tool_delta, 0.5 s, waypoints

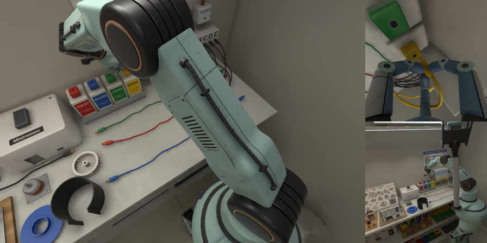R -244 483 600, 20 76 62, 24 -65 72, 13, tips 0 -13 130, 13 6 132, -14 5 132. Base. Head -32 58. Camera 695, 0 85 53, 100 0 0

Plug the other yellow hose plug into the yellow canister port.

R499494503491492492488t500500500i492497495m509500495 B500500500
